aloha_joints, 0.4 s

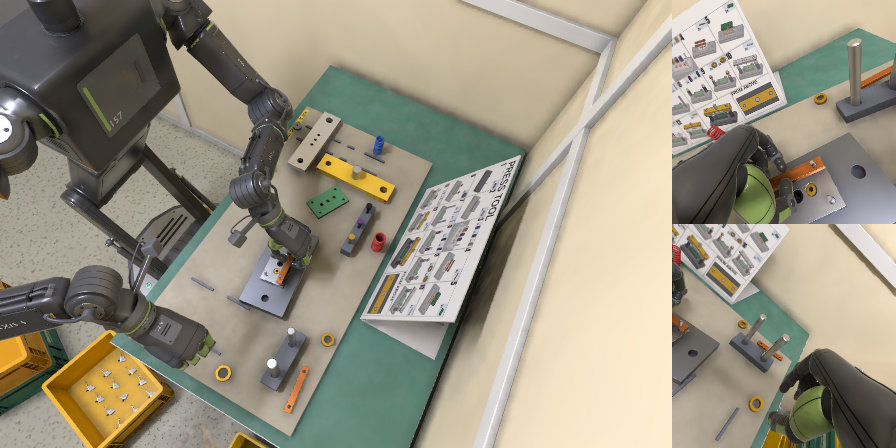R joints 65 78 -63 120 63 -65 40, 460 -329 177, 0 0 -100, 100 8 0, 14, tips 15 26 125, 15 67 125, 6 43 74, -10 41 66, -21 39 60. L joints 50 3 -62 90 16 -91 75, 508 -75 69, -2 -18 -98, -99 -15 5, 3, tips 17 -33 107, 19 -56 109, 7 -45 63, -10 -43 56, -22 -42 51. Torso joints 474. Base. Camera 719 -380 972, -16 44 -88, 89 46 7
[0.868, 0.053, -1.084, 1.562, 0.273, -1.586, 1.311, 0.03, 0.017, -0.033, 0.107, 0.019, -0.056, 0.109, 0.007, -0.045, 0.063, -0.010, -0.043, 0.056, -0.022, -0.042, 0.051, 1.127, 1.356, -1.104, 2.095, 1.100, -1.132, 0.706, 0.15, 0.015, 0.026, 0.125, 0.015, 0.067, 0.125, 0.006, 0.043, 0.074, -0.010, 0.041, 0.066, -0.021, 0.039, 0.060, 0.474, 0.000, 0.000, 0.000]

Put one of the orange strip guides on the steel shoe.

[0.848, 0.068, -1.072, 1.575, 0.276, -1.556, 1.318, 0.00, 0.017, -0.040, 0.102, 0.020, -0.045, 0.102, 0.007, -0.045, 0.063, -0.011, -0.042, 0.056, -0.021, -0.042, 0.051, 1.127, 1.356, -1.104, 2.095, 1.100, -1.132, 0.706, 0.15, 0.015, 0.025, 0.125, 0.015, 0.067, 0.125, 0.006, 0.043, 0.074, -0.010, 0.041, 0.066, -0.021, 0.039, 0.060, 0.474, 0.000, 0.000, 0.000]
